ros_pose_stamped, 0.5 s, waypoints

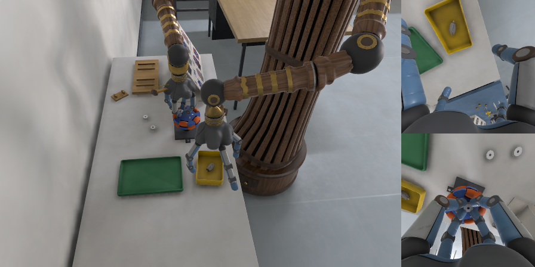R 661 -139 132, 0 0 -100, -90 -43 0, 17, tips 0 -18 178, 19 0 177, 0 19 177, -18 0 177. L 791 177 183, 7 15 -99, -92 39 -1, 148, tips 0 84 179, 146 0 158, 0 -84 179, -146 0 157. Base. Camera 1259 535 991, -49 -45 -75, -69 72 2
right_pose: {position: {x: 0.6606, y: -0.1387, z: 0.1319}, orientation: {x: 0.846, y: -0.533, z: 0.001, w: 0.001}}
right_gripper: {position: 0.0171}
right_thumb: {thumb_x: 0.0000, thumb_y: -0.0176, thumb_z: 0.1776}
right_index: {index_x: 0.0187, index_y: 0.0001, index_z: 0.1775}
right_middle: {middle_x: -0.0003, middle_y: 0.0191, middle_z: 0.1773}
right_ring: {ring_x: -0.0180, ring_y: -0.0004, ring_z: 0.1772}
left_pose: {position: {x: 0.7907, y: 0.1772, z: 0.1835}, orientation: {x: -0.550, y: 0.831, z: 0.043, w: 0.072}}
left_gripper: {position: 0.1481}
left_thumb: {thumb_x: 0.0000, thumb_y: 0.0840, thumb_z: 0.1792}
left_index: {index_x: 0.1457, index_y: 0.0000, index_z: 0.1578}
left_middle: {middle_x: 0.0001, middle_y: -0.0837, middle_z: 0.1786}
left_ring: {ring_x: -0.1461, ring_y: 0.0000, ring_z: 0.1575}
base: {forward: 0.0000, left: 0.0000, turn_left: 0.000}

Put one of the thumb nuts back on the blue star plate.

right_pose: {position: {x: 0.6605, y: -0.1385, z: 0.1236}, orientation: {x: 0.847, y: -0.532, z: 0.001, w: 0.002}}
right_gripper: {position: 0.0022}
right_thumb: {thumb_x: 0.0000, thumb_y: -0.0052, thumb_z: 0.1703}
right_index: {index_x: -0.0011, index_y: 0.0026, index_z: 0.1656}
right_middle: {middle_x: -0.0018, middle_y: 0.0009, middle_z: 0.1671}
right_ring: {ring_x: -0.0008, ring_y: -0.0027, ring_z: 0.1672}
left_pose: {position: {x: 0.7910, y: 0.1776, z: 0.1833}, orientation: {x: -0.550, y: 0.831, z: 0.043, w: 0.070}}
left_gripper: {position: 0.1492}
left_thumb: {thumb_x: 0.0000, thumb_y: 0.0841, thumb_z: 0.1792}
left_index: {index_x: 0.1463, index_y: 0.0000, index_z: 0.1577}
left_middle: {middle_x: 0.0001, middle_y: -0.0833, middle_z: 0.1786}
left_ring: {ring_x: -0.1459, ring_y: 0.0000, ring_z: 0.1582}
base: {forward: 0.0001, left: 0.0000, turn_left: 0.000}
